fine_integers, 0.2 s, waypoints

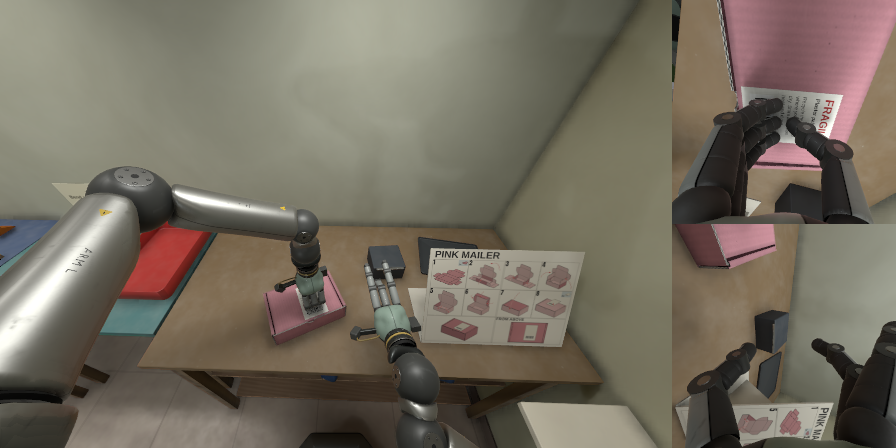R 462 -117 180, 91 8 -42, 40 16 90, 65, tips 0 -42 145, 23 103 129, 0 40 147, -23 102 129. L 513 77 87, 0 0 -100, 93 38 0, 5, tips 0 12 145, 23 -11 147, 0 -11 146, -23 -11 147. Base. Head 0 41. Camera 138 -1 732, 75 0 -66, 0 -100 0
46179,-11730,18004,13397,16680,9560,6488,0,-4238,14513,2303,10259,12922,0,4021,14691,-2303,10242,12909,51264,7705,8699,-17503,-26024,-18,450,0,1169,14492,2303,-1058,14652,0,-1051,14648,-2303,-1068,14677,0,0,0,-1,7220

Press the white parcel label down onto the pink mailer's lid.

46183,-11733,17988,13391,16682,9550,6520,0,-4285,14515,2303,10251,12930,0,4059,14693,-2303,10244,12899,51246,7689,8229,-17512,-26011,-2,517,0,1262,14479,2303,-1000,14651,0,-1061,14654,-2303,-1015,14690,11,-2,-1,-2,7238
